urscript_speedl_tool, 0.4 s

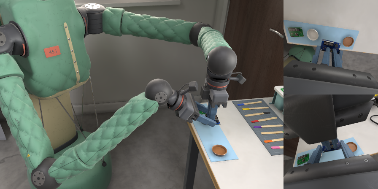R 231 567 720, 86 51 3, 3 0 -100, 59. L 235 559 716, -1 100 0, 4 0 -100, 9. Camera 658, 0 55 84, 100 0 0

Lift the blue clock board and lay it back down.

speedl(in_tool([0.000, 0.000, 0.000, 0.00, 0.02, 0.00]), a=5) # right
rq_move(141) # right
speedl(in_tool([0.002, 0.001, 0.024, 0.00, 0.00, 0.00]), a=5) # left
rq_move(255) # left
